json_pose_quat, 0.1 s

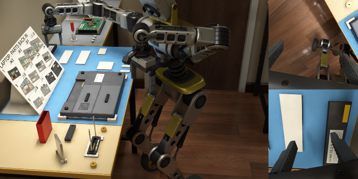R 378 -585 89, -1 1 -100, 90 -44 -1, 66. L 381 302 270, 0 0 -100, 0 -100 0, 110. Base. Camera 1093 1319 1054, -46 -70 -55, -82 57 -3
{"right": {"position": [0.378, -0.585, 0.089], "rotation": [0.007, -0.849, -0.528, 0.000], "gripper": 0.066}, "left": {"position": [0.381, 0.302, 0.270], "rotation": [0.000, 1.000, 0.001, 0.001], "gripper": 0.110}, "base": [0.000, 0.000, 0.000]}

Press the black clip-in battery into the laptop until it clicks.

{"right": {"position": [0.392, -0.635, 0.091], "rotation": [0.001, -0.894, -0.448, 0.001]}}
